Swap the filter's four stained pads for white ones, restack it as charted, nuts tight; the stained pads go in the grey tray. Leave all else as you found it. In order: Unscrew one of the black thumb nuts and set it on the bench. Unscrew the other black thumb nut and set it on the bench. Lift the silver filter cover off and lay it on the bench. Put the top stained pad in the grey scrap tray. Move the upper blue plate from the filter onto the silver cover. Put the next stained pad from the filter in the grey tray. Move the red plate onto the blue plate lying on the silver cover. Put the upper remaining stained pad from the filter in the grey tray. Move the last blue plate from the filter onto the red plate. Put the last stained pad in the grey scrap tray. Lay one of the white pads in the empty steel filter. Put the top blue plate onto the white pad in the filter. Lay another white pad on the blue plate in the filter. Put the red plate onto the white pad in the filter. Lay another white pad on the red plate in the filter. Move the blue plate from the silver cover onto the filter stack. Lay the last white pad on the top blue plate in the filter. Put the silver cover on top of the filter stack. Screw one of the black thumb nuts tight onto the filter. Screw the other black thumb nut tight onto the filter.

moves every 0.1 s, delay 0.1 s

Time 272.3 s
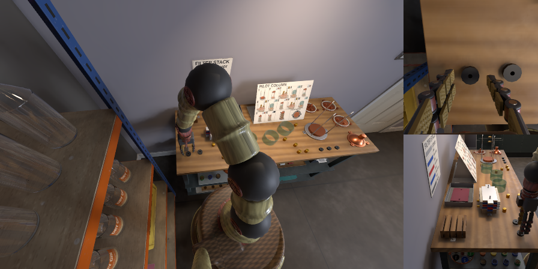C556 R478716361500600500599500516054e506555316

hold
R501507499
R500516498500500500494
R500519498
R500516500
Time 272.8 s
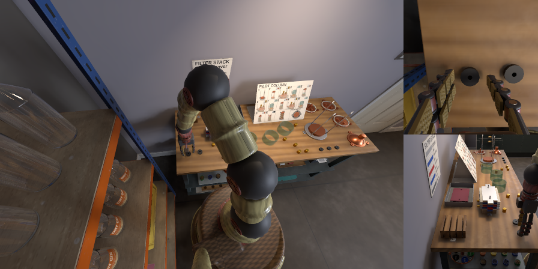C556 R478721360500600500599500515054e503559319

R501509499
R502502499
hold
R501497499500500500480
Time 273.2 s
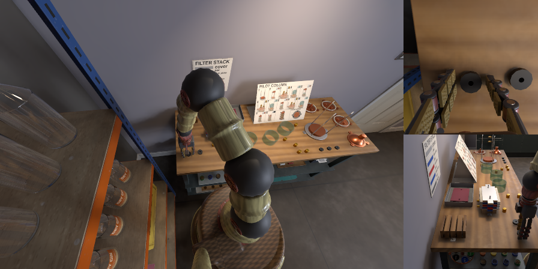C556 R478725360500600500599500515048e503561320

R501498499
hold
hold
hold
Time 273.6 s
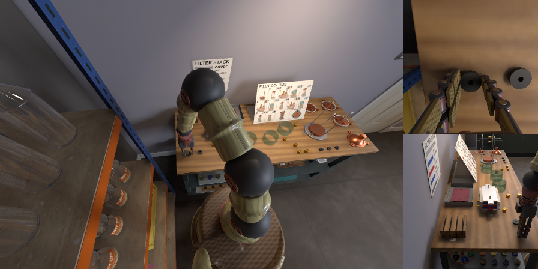C556 R478725360500600500599500515034e503561320

hold
R501499500500500501492
hold
R501499500500500500500
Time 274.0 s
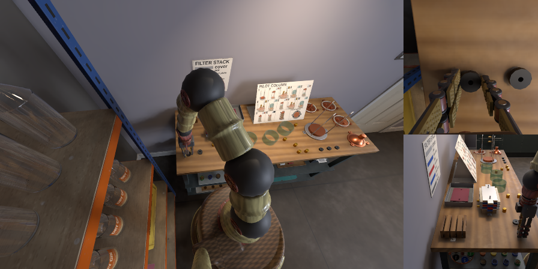C556 R478725360500600500599500515034e503561321

hold
R501499499
hold
hold
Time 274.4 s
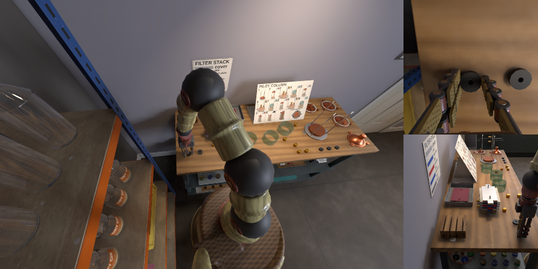C556 R478725360500600500599500516033e503561320

hold
R501488499
R501476499
R501463500
R502456499
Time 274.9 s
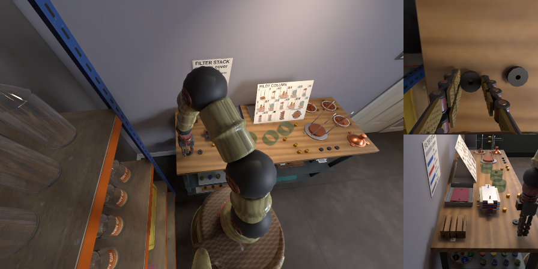C556 R478718360500600500599500516033e506555315

R503450501500499500500
R506449505499498500500
R515458516499493500500
R525471528500487500500
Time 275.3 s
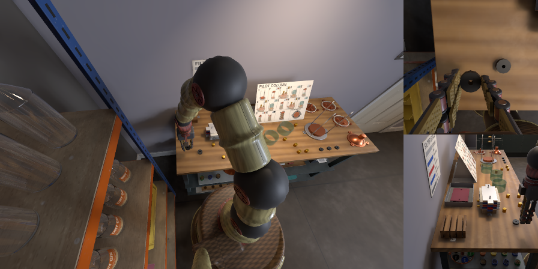C556 R479698362499600500598501518033e514544306

R532485536500484499500
R535495538500483499500
R536499539500482500500
R536499539501481500500
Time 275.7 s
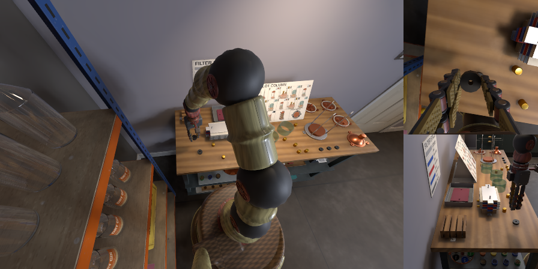C556 R492693377499600499591501541033e521546313

R536498538501481499500
R536498538501482499500
R534499536501483500500
R530500532501485500500
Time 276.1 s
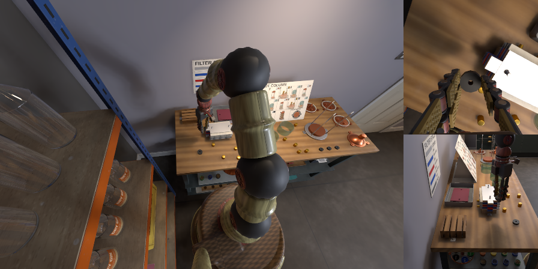C556 R507692394499600499576501565033e527550322

R522502523501489499500
R514503514501493499500
R506502505
R501499501
